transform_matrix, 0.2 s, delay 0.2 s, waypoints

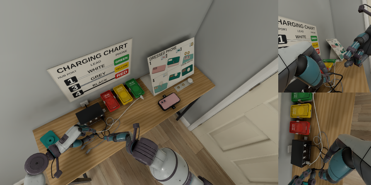R 671 -19 158, 61 70 -36, 13 -54 -83, 12, tips 21 35 154, 23 81 155, 9 55 92. L 742 49 138, -8 -69 -72, -52 64 -56, 0, tips 22 -44 153, 25 -69 155, 9 -56 79. Base. Camera 476 12 926, 38 -35 -86, -56 -83 9
right matrix: 0.780 0.128 0.612 0.671 -0.464 -0.537 0.704 -0.019 0.419 -0.834 -0.360 0.158; gripper: 0.012; thumb: 0.021 0.035 0.154; index: 0.023 0.081 0.155; middle: 0.009 0.055 0.092
left matrix: -0.850 -0.521 -0.077 0.742 -0.331 0.643 -0.690 0.049 0.409 -0.562 -0.719 0.138; gripper: 0.000; thumb: 0.022 -0.044 0.153; index: 0.025 -0.069 0.155; middle: 0.009 -0.056 0.079
base: 0.000 0.000 0.000

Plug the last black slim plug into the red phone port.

right matrix: 0.793 0.129 0.596 0.675 -0.465 -0.506 0.727 -0.014 0.395 -0.853 -0.341 0.140; thumb: 0.021 0.036 0.154; index: 0.023 0.080 0.154
left matrix: -0.854 -0.513 -0.080 0.742 -0.321 0.642 -0.696 0.046 0.408 -0.569 -0.714 0.140; thumb: 0.022 -0.047 0.152; index: 0.025 -0.066 0.154; middle: 0.009 -0.055 0.082
